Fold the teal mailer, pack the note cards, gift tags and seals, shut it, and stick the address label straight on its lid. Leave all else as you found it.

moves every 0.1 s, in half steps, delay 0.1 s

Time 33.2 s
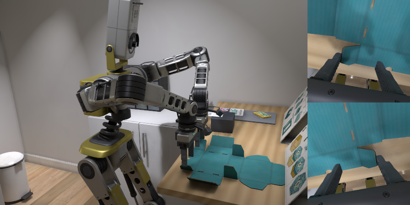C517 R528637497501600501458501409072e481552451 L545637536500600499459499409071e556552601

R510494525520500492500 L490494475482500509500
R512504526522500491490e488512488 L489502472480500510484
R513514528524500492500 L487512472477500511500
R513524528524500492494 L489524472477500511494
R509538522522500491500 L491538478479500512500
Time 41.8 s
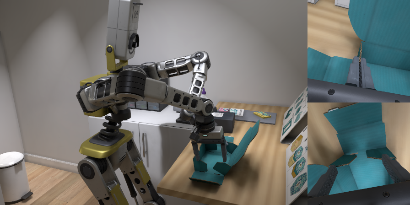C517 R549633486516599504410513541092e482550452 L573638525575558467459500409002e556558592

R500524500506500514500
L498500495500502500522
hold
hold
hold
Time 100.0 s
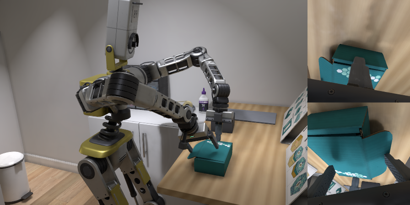C517 R546633509546582534414533538102e476551448 L565634531491597480591500459000e556553607

R504514497e495534487
R502508496501502507500e498512495
R491504500508502524505e500498500
R488488503515502534500e494504495
R487478505517502539503e495514493
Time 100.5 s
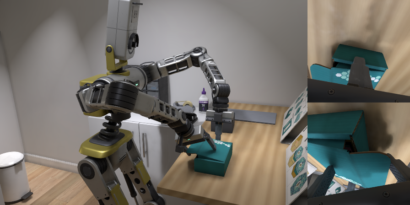C517 R543635510547581534414534538106e475556445 L565634531491597480591500459000e556553607

R492470503518500542500e502520496
R500464500517498539500
R504472500513498528500
R504488500507500512500
hold
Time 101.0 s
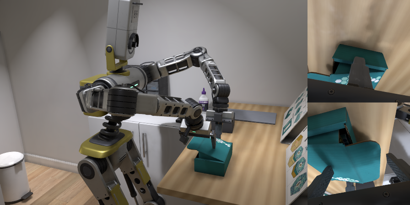C517 R541628511519587546408499540109e476560445 L565634531491597480591500459000e556553607

hold
hold
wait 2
R505504498
hold
hold
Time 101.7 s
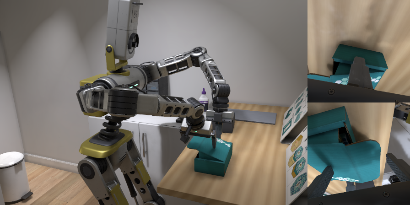C517 R542628511519586547409498541109e476560445 L565634531491597480591500459000e556553607

hold
R508502497500500500500
R513502495498500499500
R520504492501500503500
R523506489
R523506489498500495500
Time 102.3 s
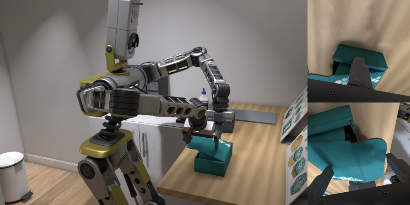C517 R544628510518587547409497541109e477560445 L565634531491597480591500459000e556553607

R525504490493500481500
R528502487489500472500
R531502486488502470500
R532502489488502470500 L498526504504500500500
R529500490489502472500
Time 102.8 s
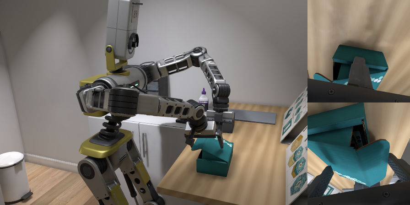C517 R549629507533585540409517539110e476560445 L565634531492597479591499459000e556553607

R521500493493502483500
hold
hold
R507500499501502498462
hold
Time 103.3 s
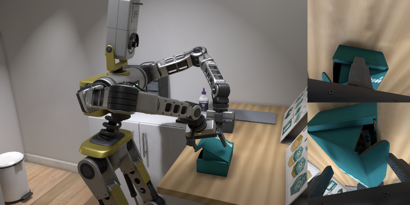C517 R551629506541584536411527538109e476558445 L565634531492598479591499460000e556553607

hold
R503506499500502500500
hold
hold
L498530504
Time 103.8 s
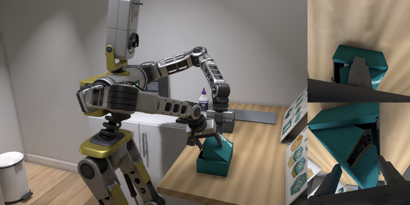C517 R552628506542583536412528538073e476557445 L565634531492598479591499459000e556553607

L498532504
R506506496500498500500 L498534504
R510506494501494498500
R512506493500494500500
R514504494
R512502494
hold
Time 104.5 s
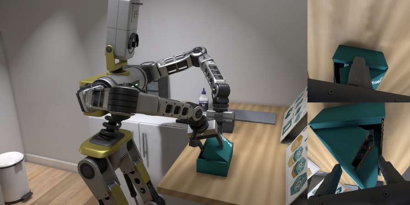C517 R553629506542583537411529535072e476559445 L565634531492597479591499459000e556553607

hold
R504510495506502512500
R504516497510502525500
R501520498511500532500
R496528500512500535500
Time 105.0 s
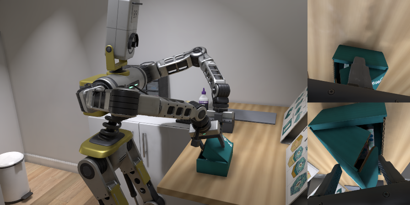C517 R554628505536584540409521536074e477561446 L565634531492597479591499459000e556553607

R490532502511500532500e523520513
R488530503508500529500
R484504506503500512500
R481488507499500502500
R487488505
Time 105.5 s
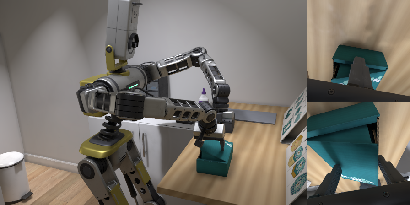C517 R552629506521586546407504537073e480563447 L565634531492597479591499459000e556553607

hold
hold
hold
R503502499500500500500 L503502499500500500500
hold
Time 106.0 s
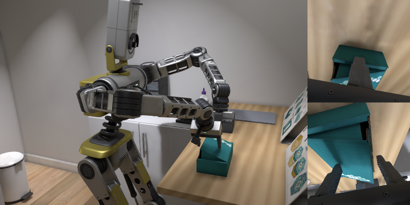C517 R550628507521587545407504537072e479561447 L565634531492597479591499459000e556553607

hold
hold
hold
R481498507 L500518500
R462494515 L500528500
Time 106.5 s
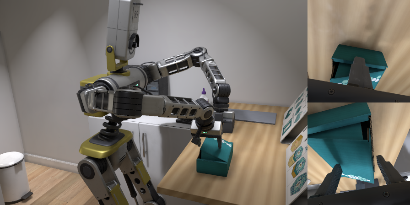C517 R551628507521587545407504537072e479561447 L566634531492597479591499459000e556553607

R451490519 L501530503
R456492519501500503500 L501530503
R470512512504500511500
R484534506508500520500
R492546503509500522500
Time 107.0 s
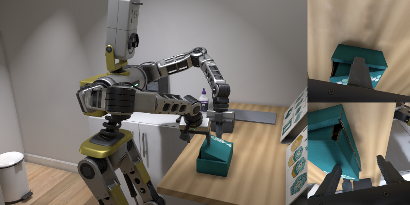C517 R540626511520587546407502537072e474559444 L565634530492597478591498459000e556554608

R496542500507500519500
R498528499504500511500
R500514500502500505500
hold
hold
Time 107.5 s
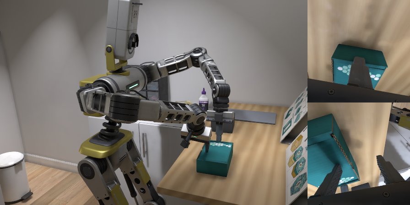C517 R539633511511586550408490537072e477564445 L565634530492597478591498459000e556554608

R501498498 L503494508
R503482499500496504500 L506458520503500499500
R509464495492476498500 L513424546494500488500
R514450494485454490500e528472525 L519412580487502476510
R526454492480436486500e539474534 L527430609479504465500
R535464488477426482490e548480543 L529450619473504458517
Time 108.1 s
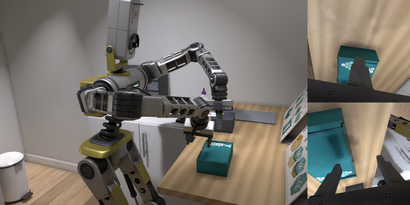C517 R540626510504588547403493521072e479561447 L568621540500597474591489459003e553547622

R536476484478428485500 L520470614473504460500e423536665
R536482484480436486500 L510484605475504464500e414560645
R536488486482442487488 L505492596477504465510
R533492487484446488500 L502496588478504467500
R530492488484450488500 L501498585481502471500
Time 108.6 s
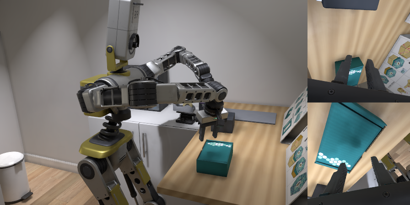C517 R550619507493596528408504461050e491558458 L573613569530582452578449463030e532559663

R529492485485450486487 L499500584483502472506e375632562
R531492486485448486500 L491504587479502470500e350610543
R534492485484444488500 L480510592479502470500e331582527
R533492487484446488487 L473512593478502467500e326558507
R528492489486456489500 L466518590481502466500e331554483
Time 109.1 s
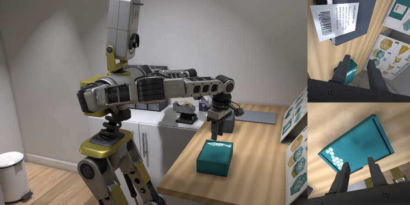C517 R558617503495599510438505422037e497556466 L571613592549560436559424474036e495591679

R523494489486462491492 L460526587482502469500e342570455
R515496492492474494500 L470540563484502477500e391556454
R508498497497488496500 L488562530493502488500e452518479
L498556508e491494500
L499530502
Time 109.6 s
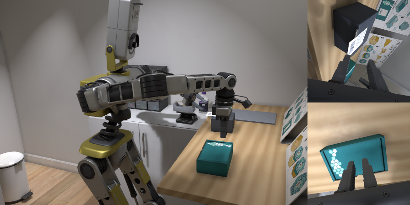C517 R563615501500600500463500407016e498555469 L564622610559537428540409486036e463603672

hold
L500500500
hold
hold
hold
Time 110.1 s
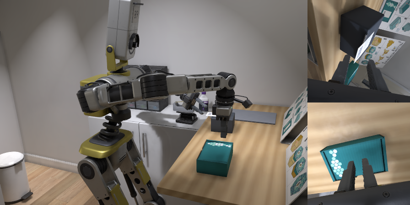C517 R563615501500600500463500407016e498555469 L564626611559538428540409485036e463603673

R497500501
hold
R497500501
hold
hold
L512510488e523486513
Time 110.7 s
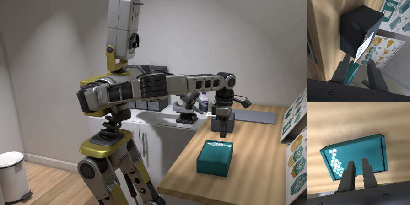C517 R563615501500600500463500407016e498555469 L564626610559538428540409485036e463603673

L523518476e544474524
L525518472e552468525
L520514476e548470521
L512508484e533478514
L507506490e517492506
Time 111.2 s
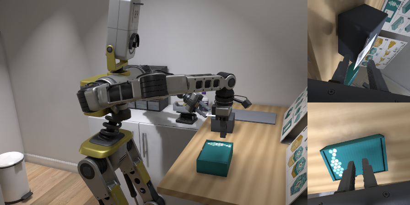C517 R563615501500600500463500407016e498555469 L568629605559538428540409485036e473597677

hold
L503500499500500500464
L500500500
hold
hold
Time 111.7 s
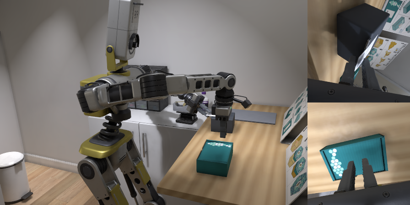C517 R563615501500600500463500407016e498555469 L569629604559537428539409485007e475596678

hold
Le514476509
Le520462514
Le522458515
Le523460513
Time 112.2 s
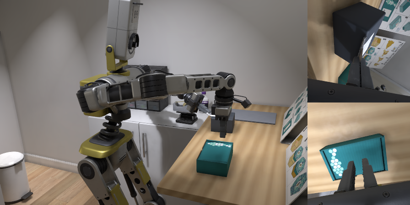C517 R563615501500600500463500407016e498555469 L569628604560535428538408486000e475594679

L500508500
L500500500
L500486500500500500500
L501470498496500489500
L503454488497500488500
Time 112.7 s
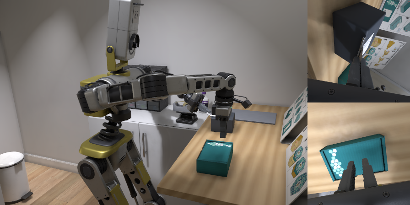C517 R563615501500600500463500407016e498555469 L569627604560536429538409486000e477588680

L509444473499502493500
L521452448498502495500
L533468427496500494500
Re502500501 L539478410495502491500e639430492
Re502500501 L541486393495502491500e651460473
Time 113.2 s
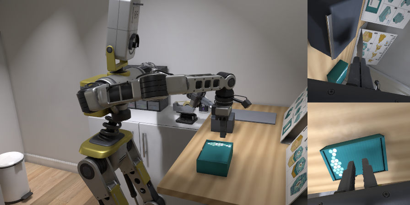C517 R563615501500600500463500407016e498555469 L574615594562529427531406488000e490578682

L537494382495500491500
L521502374495500491500
L503504370496500489500
L487508371497500488500e619536415
L474514374498502490500e608536401
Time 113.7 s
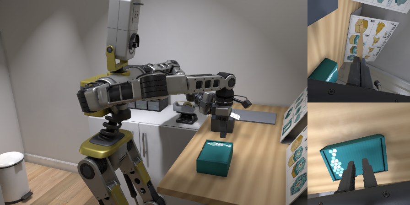C517 R563615501500600500463500407016e498555469 L580614562563521425522403492000e527579669

L462518377497502492500
L448524382
L438524386499500497500
L430524391e557530359
L422522396e550502340
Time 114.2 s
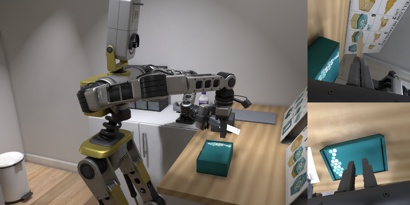C517 R563615501500600500463500407016e498555469 L569619530564515425517402494000e550591639

L423516403e532498342
L433512419e512506373
L450508443e502498403
L475504470e499494446
L492502489e500496482
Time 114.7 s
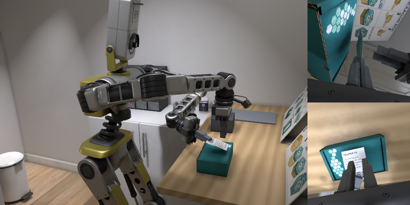C517 R563615501500600500463500407016e498555469 L551623507564515425516402494000e557592603

hold
hold
R501522498 L500512500
R501544498 L498524499
R500558500 L498528499
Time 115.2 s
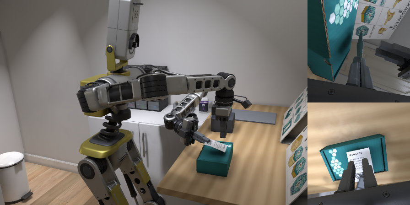C517 R563617501500600500463500407016e498556469 L550624506564515425516402494000e557592601

R500558500 L498524499
R500552500 L498518499
R500546500 L500514500
R500538500
R500530500
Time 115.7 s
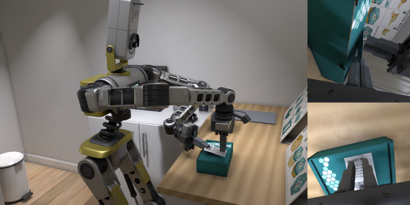C517 R563631501500600500463500407016e500563468 L549630506564515425516402494000e556595600

R500516500
L500500500500498500510
R500510500 L500500500500498500508
L496500503
L485496517
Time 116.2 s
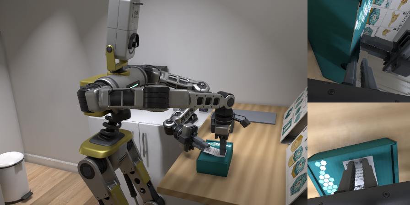C517 R563634501501600500463500407016e500565468 L549631506564515425516401494006e555595600

L475494533
R500502500 L474488536499502502500
R497496501 L479484534499504502500
R480494508 L486480542499510506500
R467496513 L493482552500518509500
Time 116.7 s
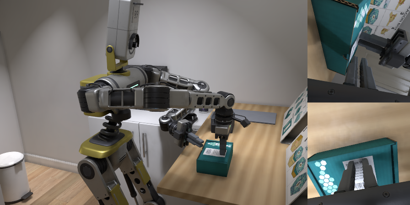C517 R563634501500600500463500407016e500564468 L544628513563516424517402494006e556595604

R475506510 L503486559497522510500
R489516504 L511490561497522510508
L518494560498520513500
L521496559498520513513
R499502502 L521496559498522513500
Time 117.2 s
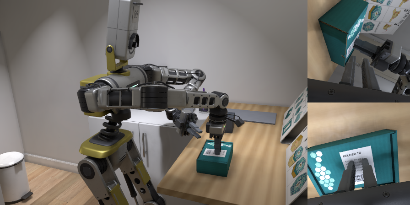C517 R558634503501600500463500407016e498563465 L545625528547520414525404491014e554584631

R496496503e501490503 L520496556497522510514e435482615
R480494508 L517498548498518508500e437492594
R467496513 L512500539501514507508
R473508509 L507500523500508504500
R490516502
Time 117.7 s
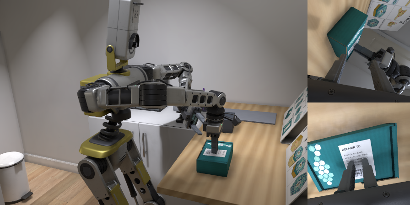C517 R554633505500600500463500407016e497561464 L550624542530522407532406488050e540579657

R500512500
hold
R500502500
R497496501
R481494507
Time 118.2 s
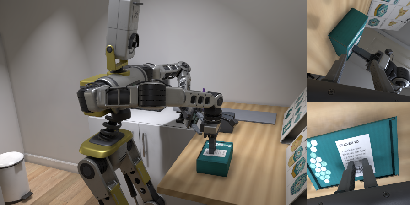C517 R553634505500600500463500407016e496561464 L550624543529522407532406488050e538579659

R467496513
R475506510
R492516503
hold
R500506500
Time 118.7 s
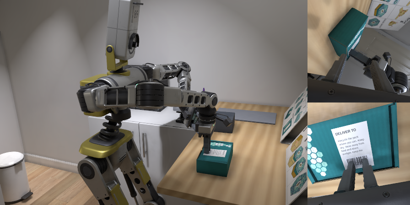C517 R548634507501600500463500407016e495560462 L550624543529522407532406488050e538579659

R500480500
R500448496
R497418474
R493414450
R488432423
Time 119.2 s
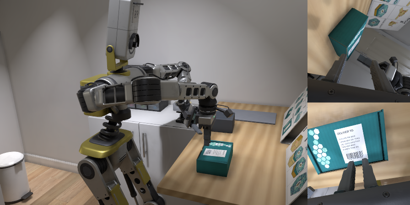C517 R548622503500600500463500407016e492556460 L550624543529522407532406488050e538579659

R486452404499500502513e448480457
R484464395e445486458
R484466395500500500525
R486472409
R491478431500500500508
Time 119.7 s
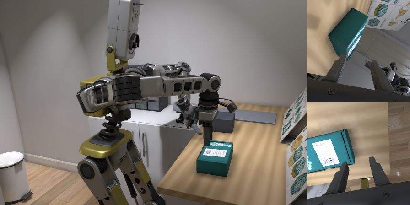C517 R544610478500600501463501407043e479551449 L550624543529522407532406488050e538579659

R496490462
hold
hold
hold
hold
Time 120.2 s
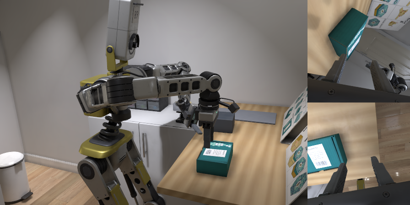C517 R543608471500600500463500407051e475552447 L550624543529522407532406488050e538579659

R500500500
hold
hold
hold
hold
